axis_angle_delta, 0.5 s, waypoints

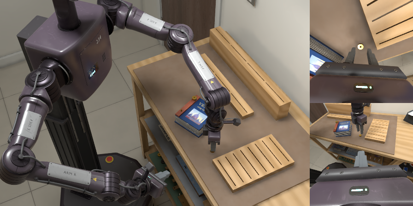R 494 -201 199, 25 81 -53, 95 -30 0, 0. L 576 86 62, 0 0 -100, 34 -94 0, 36. Base. Camera 874 -925 1498, -32 59 -74, 90 42 -6

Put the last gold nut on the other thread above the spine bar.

right position: 0.0 0.0 0.0; gripper: 0.0
left position: -0.2 0.1 -4.1; rotation: -0.25 0.08 -0.96 0.1
base: 0.0 0.0 0.0
